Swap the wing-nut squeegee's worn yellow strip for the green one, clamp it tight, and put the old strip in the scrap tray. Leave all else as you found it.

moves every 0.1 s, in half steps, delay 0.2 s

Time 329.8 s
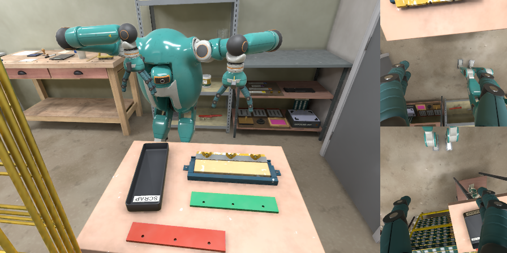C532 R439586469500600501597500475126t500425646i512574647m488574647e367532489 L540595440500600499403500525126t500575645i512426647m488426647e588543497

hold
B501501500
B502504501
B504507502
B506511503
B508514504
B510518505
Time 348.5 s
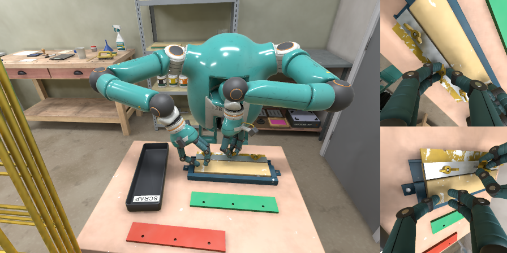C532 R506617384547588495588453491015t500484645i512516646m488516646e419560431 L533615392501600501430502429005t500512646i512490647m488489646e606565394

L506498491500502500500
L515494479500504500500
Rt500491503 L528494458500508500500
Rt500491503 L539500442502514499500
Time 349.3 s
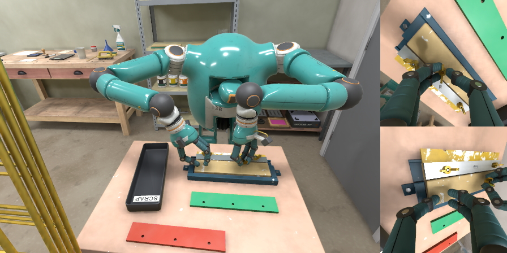C532 R506617384547588495588453491015t500484645i512516646m488516646e419560431 L541616380502600501423502436005t500512646i512490647m488489646e612564394

L499510498
L500504500
hold
Rt500490502 Lt500491497i500508497m500507498
R500508500t500486502i500504500m500504500 Lt500493497i500506497m500505498
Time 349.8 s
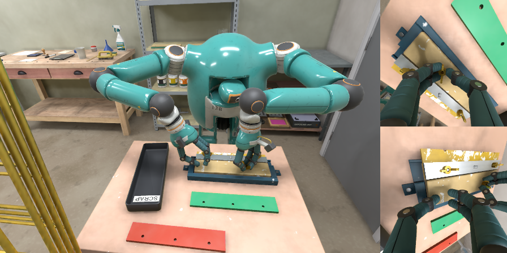C532 R506617384547588495588453491015t500484646i512516646m488516646e419560431 L542618378502600501422502437005t500512646i512490647m488489646e614565395

R500498500t500476501i500512500m500512500 Lt500498499i500502499m500502499
R499486503t500473500i500513500m500513500 Lt500501500i500499500m500499500
R500474507503510505500t500475499 Lt500502500i500498500m500498500
R503470512508524509500t500483499i500505500m500505500e504466495 Lt500504500i500497500m500497500
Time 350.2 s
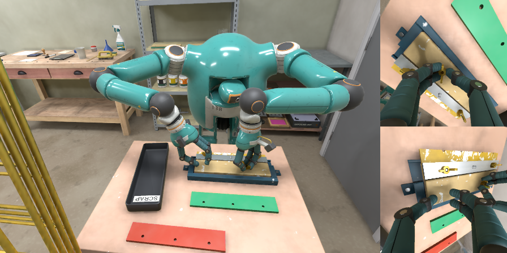C532 R506616384547588495588453491029t500475646i512522646m488522646e419560431 L542618378502600501422502437006t500512645i512489647m488489647e614565395

R508474516513542516500t500504500 L500490500t500505501i500496500m500496500
R511488521516556521500t500512500 L500476500500502500500t500514500i500487499m500488499
R512496523520562523500t500513500 L505466504501516502500t500516500i500484500m500485500
R514500525520564523500t500508500 L508466509501532502500t500513500
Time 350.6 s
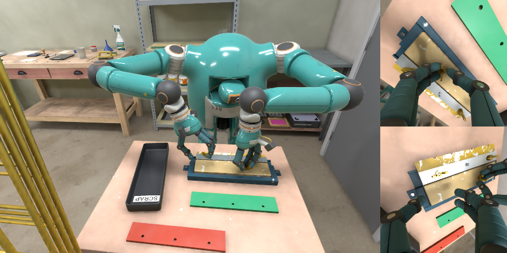C532 R507610386536593491587463467053t500459645i512529646m488529646e421554430 L542616378502600501422502437013t500516646i512486647m488485647e614565395

R514500525518564524500 L510476512500550500500
R512500523520564523500 L511490514500568500500t500502500i500497500
R511500521519558521500 L514498515501574502500
R511502517515548519500e544484469 L514502515503574501500
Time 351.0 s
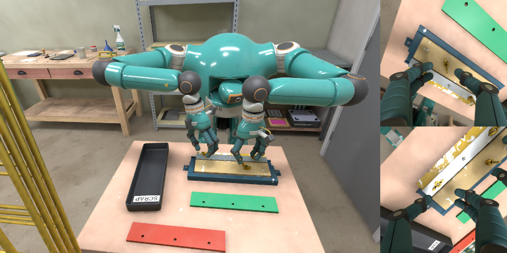C532 R509610392514599492565485426043t500469646i512529646m488529646e429550422 L544610380502600500407502463041t500530646i512471647m488472647e615561395

R508504512510534512500 L513502516503576501500
R503506508506520506500 L514500517501576502500
R502502503502508503500 L515500516501576502500
R501502502 L515502516500576500500
